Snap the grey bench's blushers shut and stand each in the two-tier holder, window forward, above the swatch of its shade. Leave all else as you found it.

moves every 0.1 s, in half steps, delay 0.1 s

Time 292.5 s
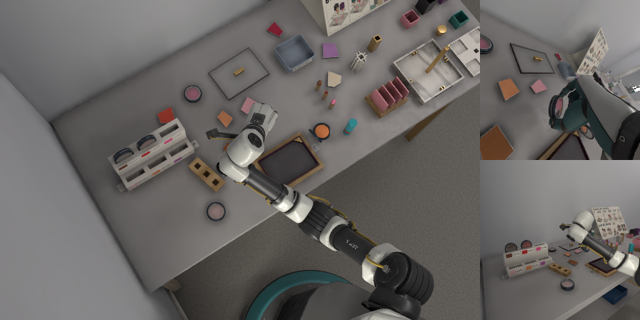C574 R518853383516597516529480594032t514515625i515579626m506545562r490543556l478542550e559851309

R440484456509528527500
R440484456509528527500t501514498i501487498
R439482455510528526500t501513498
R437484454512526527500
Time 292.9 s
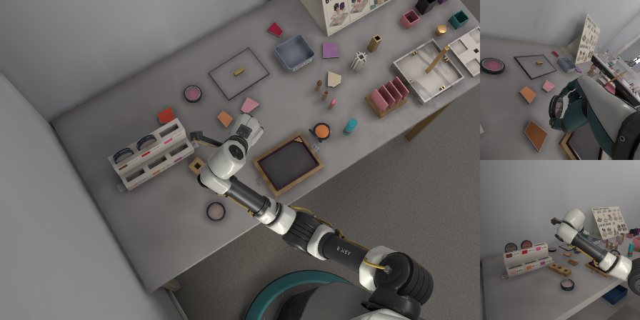C574 R507851376503598520548482586032t514515624i515579625m506545562r490543556l478542550e548848302

R435484453512526527500t501514498
R434484454514526528500t502515498i502486498
R433482453514526528500t502516498
R434484451514524528500
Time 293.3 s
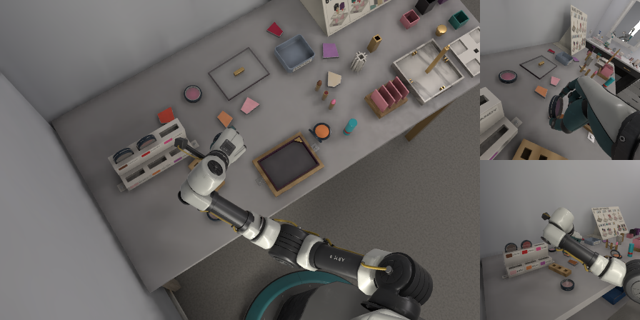C574 R493848368489595529566485573032t514514624i515579625m506545562r490543556l478542550e538845293

R432484450515524529500i501485498
R434486451515524529500t502517498i501484498
R436488455516522528500
R442494468514518524500
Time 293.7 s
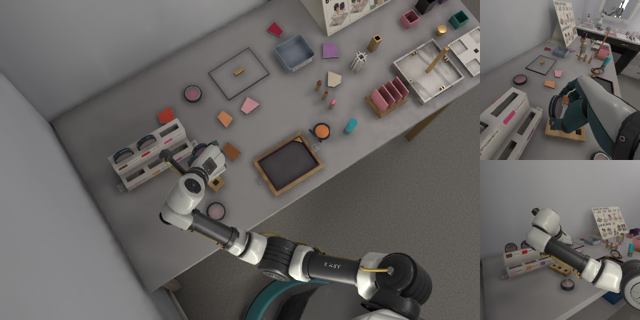C574 R479846359477588541580493560032t514515624i516579625m506545562r490543556l478542550e530840284

R453500482511512519500t501515498i501485498
R470504497506506512500
R484506505t501514498i501486498
hold
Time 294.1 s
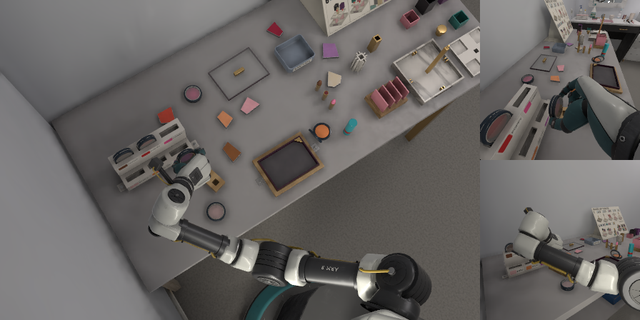C574 R468846356470581551586499551032t514515625i516579626m506545562r490543556l478542550e525836281

R500498500500500500500t501513498i501487498
hold
hold
R491502515502500501500t502516498i501485498
R477510533t502517498
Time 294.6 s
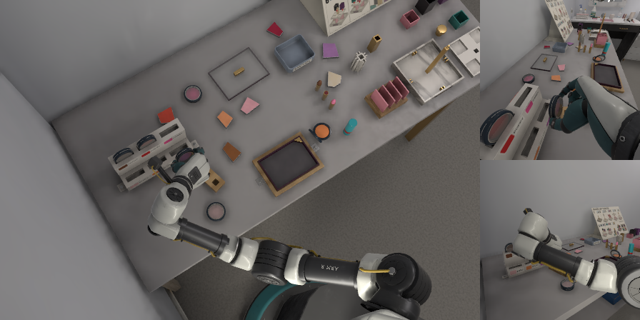C574 R468846356470581551586500551032t514514624i516579625m506545562r490543556l478542550e525835282

R474514540502500501500i501484498
R477516533502498501500
R488512519t501515498i501485498
R495508506
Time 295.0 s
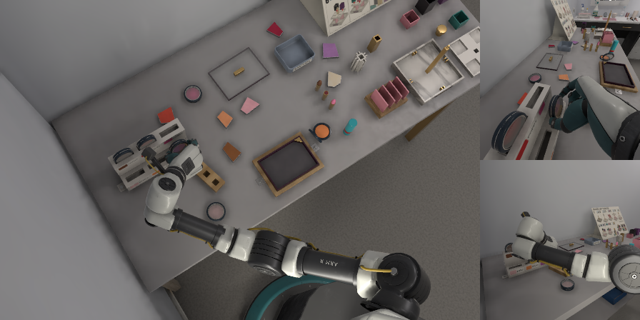C574 R462850364470580552586500551032t515515625i515579626m506545562r490543556l478542550e523830287

R498506503t500514498i501486498
R496506505t500513498i501487498
R496504505
R496502505
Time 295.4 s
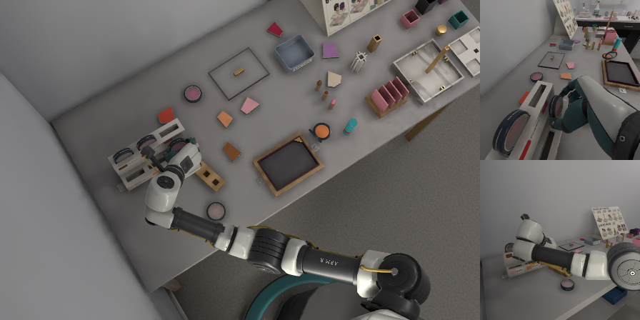C574 R461852366469580552586500552032t514515624i515579625m506545562r490543556l478542550e522829288

R496500505t501513498
R498500503502500501500t502514498
R501502498505500504500t502515498i502486498
R505506494512500507500t502516498i502485498
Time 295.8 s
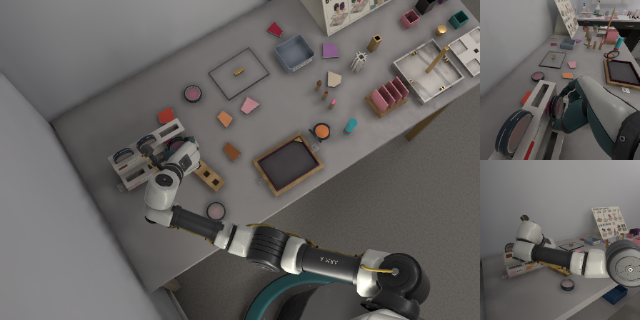C574 R461853367469579552586500552032t514515624i515579625m506545562r490543556l478542550e522827289

R507510488519500512500
R508514486522500514500t501517498
R508514486520500513500i501484498
R506512489518500509500t501512498i501488498
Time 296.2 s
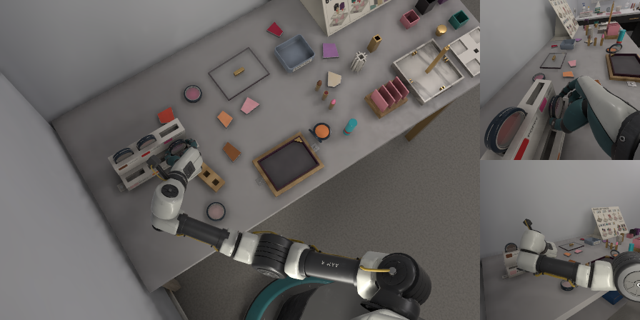C574 R462856366463570561586500552032t514515624i515579625m506545562r490543556l478542550e526835286

R503506492512500507500t500504500i500496500
Rt500499500i500501500
Rt500497500i500503500
Rt500496500i500504500
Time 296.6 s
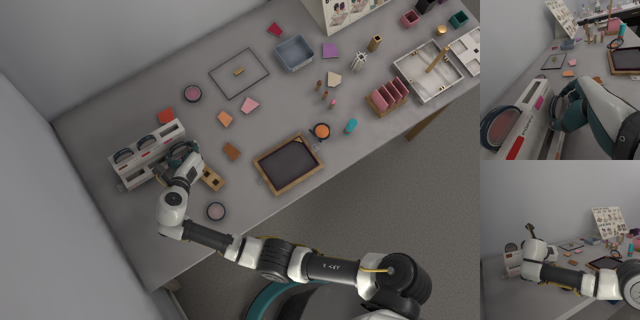C574 R462857365460564566586500552035t514513625i515580626m506545562r490543556l478542550e528839283

hold
Rm500499503r500498502l501499502
Rt501499500m500499506r500499503l500499503
Rt501500500r500498506l501498506
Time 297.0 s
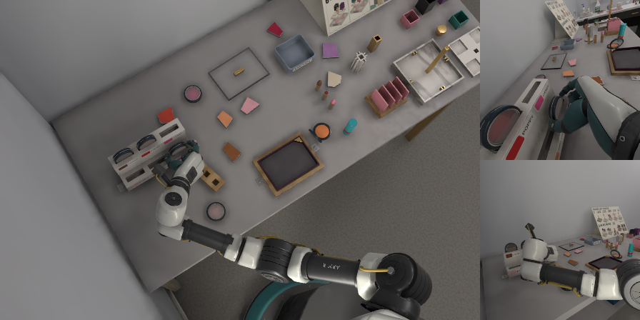C574 R462857365460564566586500552039t514510625i515584626m506544564r490542557l478541552e528839283

Rm500500506r500499504l500499503
Rm500500506
Rr500500502l500500502
Rm500500503
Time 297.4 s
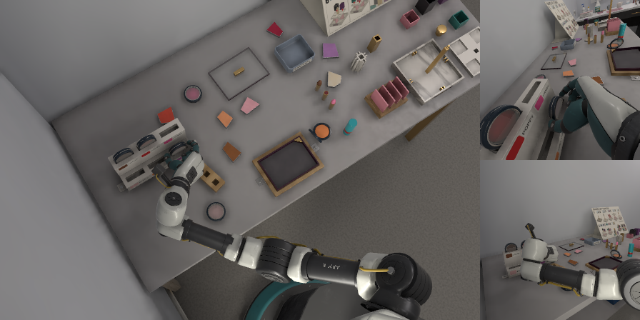C574 R462857365460564566586500552039t514510624i515584626m506544571r490541561l478540555e528839283

Rr500500502
R505486491r500500502l501500502
R512466481r500500502
R519456472496498499500t501496500i500505500
R526460467488492499500r500499501l500499501
